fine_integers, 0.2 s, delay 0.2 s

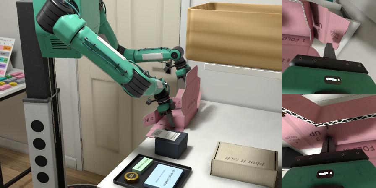R 524 74 18, 39 -12 -91, 29 96 0, 3. L 602 369 123, 37 -3 -93, 31 95 9, 0. Base. Camera 546 -1505 749, -11 93 -34, 99 12 1
52390,7401,1763,3931,26959,-830,251,60217,36924,12332,4545,27208,457,0,0,0,0

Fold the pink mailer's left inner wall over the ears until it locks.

52866,7027,140,3976,26970,-846,81,62399,43117,10644,4562,26659,993,43,-3,-7,-2
